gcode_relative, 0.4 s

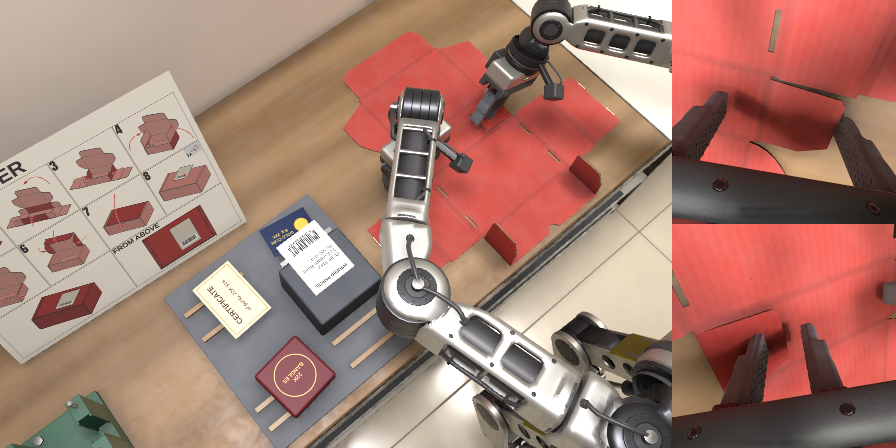R 561 -63 29, -2 43 -90, -5 90 43, 29. L 550 111 26, 1 -8 -100, -5 100 -8, 92. Camera 201 541 1059, 31 -23 -92, -59 -81 1

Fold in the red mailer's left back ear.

T1 G91 G1 X0.0 Y0.0 Z0.0 A0.0 B0.0 C0.0 S29.9
T2 G91 G1 X0.4 Y-6.0 Z25.7 A-8.0 B-0.3 C0.0 S90.8
